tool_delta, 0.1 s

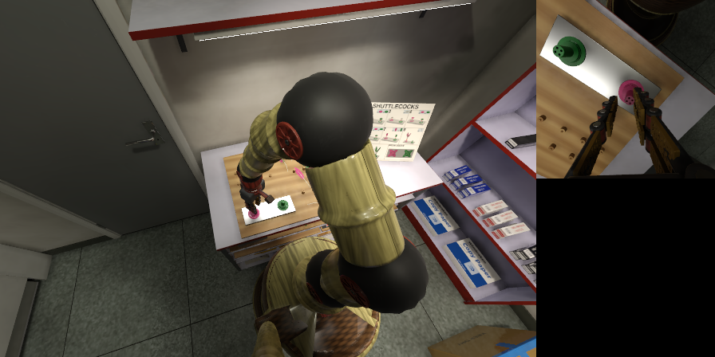R -54 808 358, 0 100 0, -58 0 -81, 27. Camera 901, 0 85 52, 100 0 0

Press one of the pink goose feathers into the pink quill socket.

R503452482500500525503
